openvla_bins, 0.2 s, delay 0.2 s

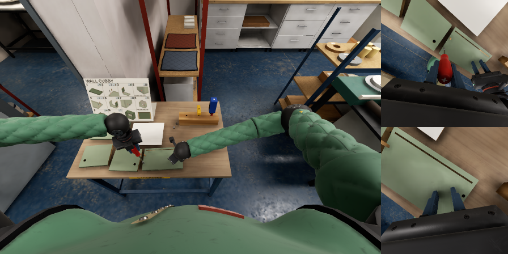R -95 180 886, -29 32 90, 66 -61 43, 30. L -277 111 723, 0 58 81, 92 -32 22, 27. Base. Head 0 54. Camera 858, 0 -58 -82

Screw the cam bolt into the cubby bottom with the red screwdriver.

128 128 128 128 128 128 71 128 129 130 128 126 125 0 128 128 128 128 128
